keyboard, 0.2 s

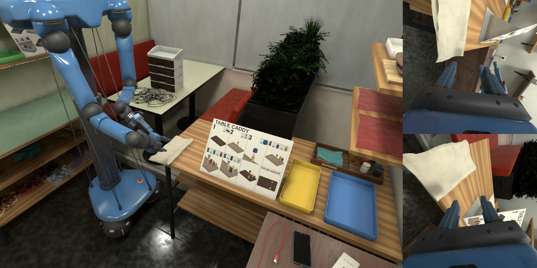R -173 767 1024, 54 57 62, 37 -82 44, 50. L -286 771 1126, 74 53 -40, 47 -85 -26, 60. Base. Camera 915, 1 56 83, 100 -2 0

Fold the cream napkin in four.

B -7 -27 -0.3
